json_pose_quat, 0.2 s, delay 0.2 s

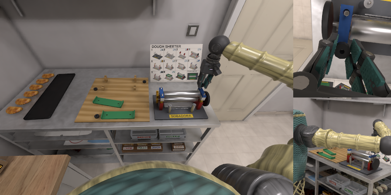R 555 -535 1042, 0 0 -100, 46 89 0, 25. Base. Head -19 45. Camera 127 -28 1498, 66 -23 -71, -32 -95 0
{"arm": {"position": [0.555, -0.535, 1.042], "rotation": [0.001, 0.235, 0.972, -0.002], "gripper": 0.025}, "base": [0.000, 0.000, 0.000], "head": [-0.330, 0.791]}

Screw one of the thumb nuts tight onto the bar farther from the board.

{"arm": {"position": [0.556, -0.535, 1.034], "rotation": [0.002, 0.235, 0.972, -0.002], "gripper": 0.017}}
